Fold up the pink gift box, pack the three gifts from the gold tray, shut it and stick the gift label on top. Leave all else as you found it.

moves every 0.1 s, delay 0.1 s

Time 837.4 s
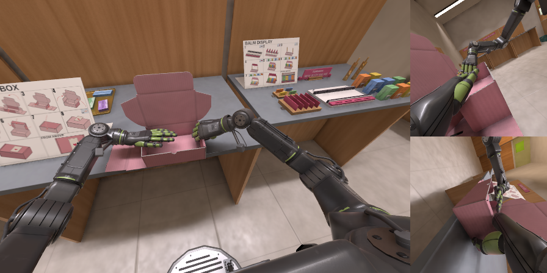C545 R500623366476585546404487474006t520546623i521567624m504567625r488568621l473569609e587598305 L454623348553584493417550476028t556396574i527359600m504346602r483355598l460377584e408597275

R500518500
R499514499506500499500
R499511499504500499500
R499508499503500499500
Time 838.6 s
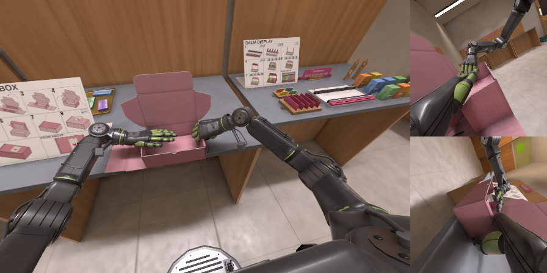C545 R500623366474588540406486470004t519546623i520565624m504566624r488567621l472568609e586597306 L454623347553584492417550476028t556396574i527359600m504346602r483355598l461377585e408597274

R502496499491495507500
R502496496489498503500t503531482i500492497m500496498r500498500 Ll499500499
R500497494487500497500 Ll500499499
R499499493485500494500i501494498l501497499 Ll500500499
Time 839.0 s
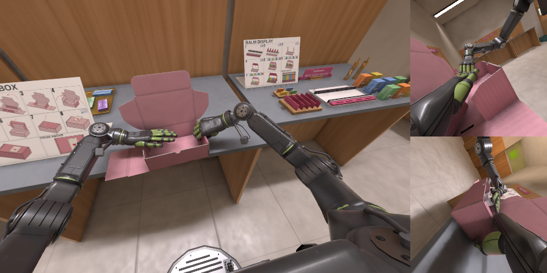C545 R500622365473592529406482470004t517545623i520564624m504566624r488567621l472570610e583595308 L454623347553585493417550477028t556396574i527359600m504346602r483355598l460377585e407597273

R499501494486500495500 Ll500500501
R500501497495499501500t505530483i500492498r500496499l500497500 Ll500500501
R501501500505499508500 Ll500501501
R501500501506499508500 Ll500501500
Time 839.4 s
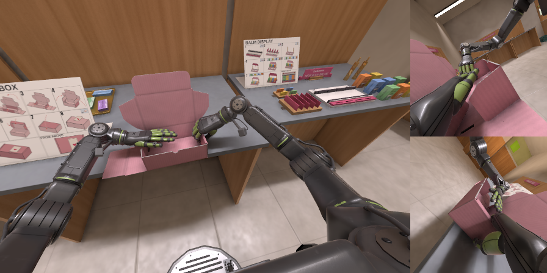C545 R500622363477595519406483471004t517547623i520566624m504566624r488567621l473569609e582595309 L454622347553584493417550476028t556396574i527359600m504346602r483355598l460376584e408597273

Rt506530483i500491498l499498500 Ll500501501
Ll500499499
Ll500499498
R500498499500500503500
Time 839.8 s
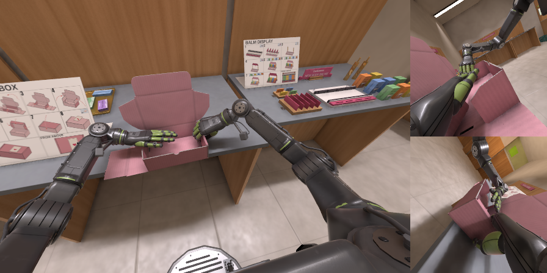C545 R500623364474594522406481470004t518546623i520565624m504566624r488567621l473569610e583595309 L454622347553585493417550477028t556396574i527359600m504346602r483355598l460378587e408597273

R499499499506500503500t506531482m500496499l498499500 Ll500499498
R498500501514500503500
R498500501517501503500 Ll499498496
R499500501516501502500 Ll499498496
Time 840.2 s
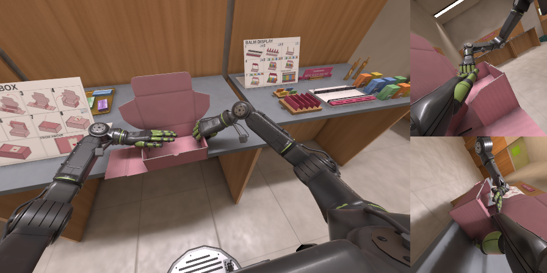C545 R500623365475589537406486469004t519547623i521566624m504567624r488567621l471569610e585597306 L454622347553585493417550476028t556396574i527359600m504346602r483355598l461379588e408597273

R499503501513501501500 Ll499498495
R499508502510501501500t503528483i499490497m500494498r500495499l500499500 Ll499497495
R499512502507501501500 Ll499497494
R499516501t498527484r500495499l501499499 Ll499497495
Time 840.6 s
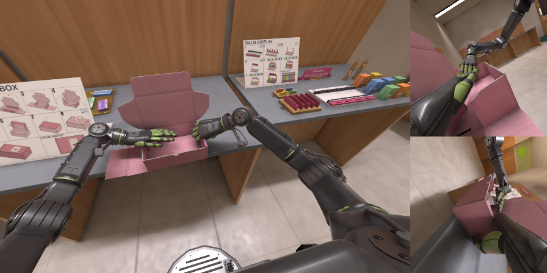C545 R499623367475584548406489469004t522548623i521567624m504567625r488568622l471570610e587598305 L454622348553584493417550476028t556396574i527359600m504346602r483355598l460376583e407597274

R499519501 Ll500499498
R499521501 Ll500501500
R499521501 Ll501501501
Ll500501502
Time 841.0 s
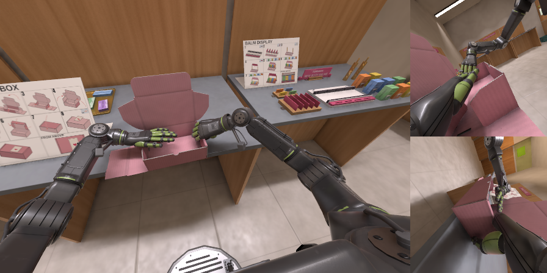C545 R499623367475585546406488469004t521548623i521567624m504567625r488568622l472570609e586598306 L454623348553584492417550476028t556396574i527359600m504346602r483355598l459375581e408597275

R499517500
R499514500505500500500 Ll500501502
R499510500503500500500
R498506499502500499500 Ll501501502
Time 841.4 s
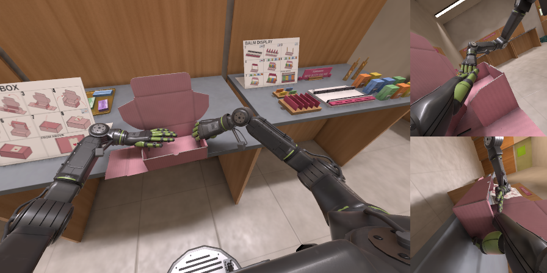C545 R499623367475586545406489469004t521548623i520567624m504567625r488568622l472570609e586598306 L454623348553584492417550476028t556396574i527359600m504346602r483355598l460376583e408597275

hold
R498505499
R499505499 Ll500499500
Ll500499500
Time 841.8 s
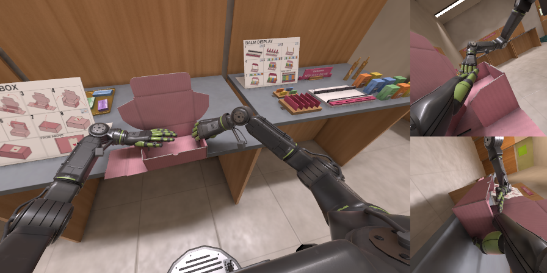C545 R499623366476586545405490469004t520548623i520567624m504568625r487568622l472570609e586597306 L454623348553584492417550476028t556396574i527359600m504346602r483355598l460376584e408597274

Ll500501501
Ll500502502
R499505499503500500500 L500496499
R499505499503500497500 L501486500
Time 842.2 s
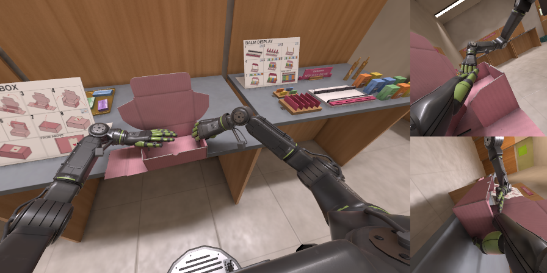C545 R499623366476586545405490469004t520548623i520567624m504568625r487568622l472570609e586597306 L454622347553584492417550476028t556396574i527359600m504346602r483355598l460377585e407597274

R499505499504500494500 L500476499500500500500
R499504499505500493500 L493471495502499502500
R499504499505501493500i500487496m501492497l501498500 L485469489504497503500
R499504499504501492500 L478466484506495504500
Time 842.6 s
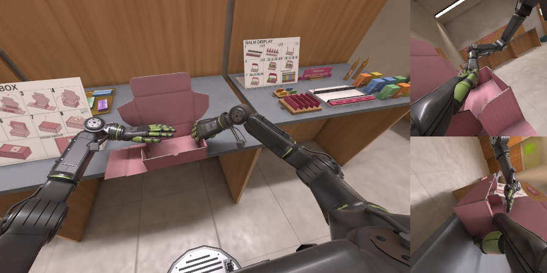C545 R499623366483586547405499468003t521549622i520568625m504568625r487568622l472569609e585596307 L451611345551586496416549475028t556396574i527359600m504346602r483355598l460377585e402595271

R500504499504501492500 L473464482507495505500
R500503499504501492500 L473464482507495505500
R501503499503501493500 L476467483506495505500
R501503499503501495500t499526485i500485495m500491497l500499500 L481474486504496504500
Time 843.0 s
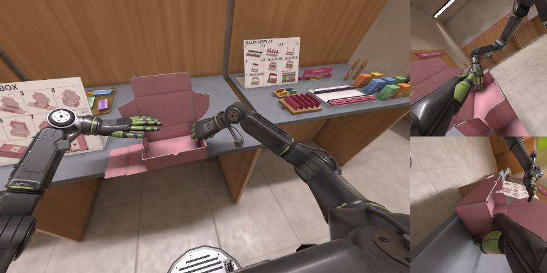C545 R500623366491586550406509468003t521550622i520568624m504567624r487566621l473568609e584594309 L441598339545589508415545474028t556396574i527359600m504346602r483355598l460377585e391591261

L487482491503497502500
L495491496502499501500
R502503500
L501499499
